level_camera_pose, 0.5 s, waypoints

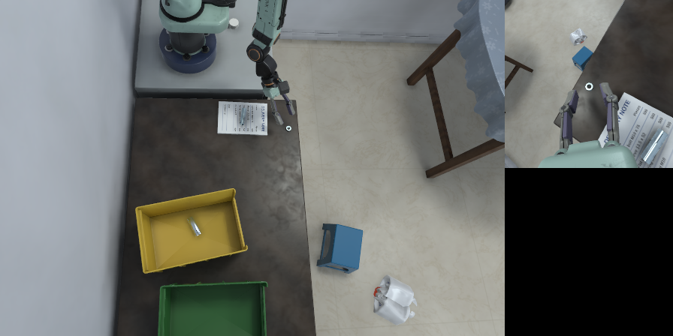R 166 817 421, 45 74 -49, -73 0 -68, 36. Camera 878, 8 95 30, 100 -9 0
R541704355545574451427500432036

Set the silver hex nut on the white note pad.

R546715352550574456434500425036
